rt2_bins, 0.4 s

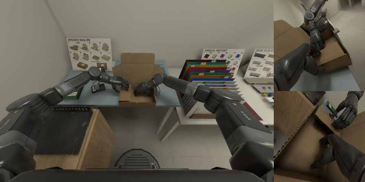R 523 -42 15, 12 0 -99, 10 100 1, 95, tips 15 -8 124, 21 102 125, 4 103 125, -13 104 122, -28 103 103. L 518 107 79, 2 -29 -96, -12 95 -29, 53, tips 15 -13 124, 21 -81 125, 4 -81 125, -13 -82 121, -27 -84 109. Base. Head 0 49. Camera 69 1 586, 66 0 -75, 0 -100 0

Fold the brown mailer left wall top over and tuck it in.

0 128 128 128 128 128 128 1 128 128 128 128 128 128 128 128 128 128 128 128 128 128 128 128 127 129 127 128 124 109 128 127 128 128 128 128 129 127 127 128 128 128 128 128 128 128 128 128 128 128
